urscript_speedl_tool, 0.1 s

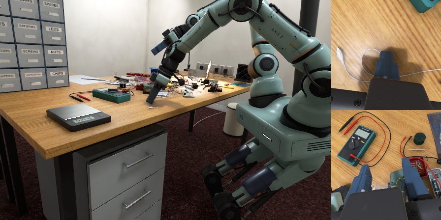R -50 30 1015, -76 64 -6, -8 0 100, 50. L -49 228 834, -42 91 -4, -10 0 99, 0. Camera 985, 2 31 95, 100 -7 0

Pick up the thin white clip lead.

speedl(in_tool([0.000, 0.000, 0.000, 0.00, 0.00, 0.00]), a=5) # right
rq_move(118) # right
speedl(in_tool([0.000, 0.000, 0.000, 0.00, 0.00, 0.00]), a=5) # left
rq_move(255) # left
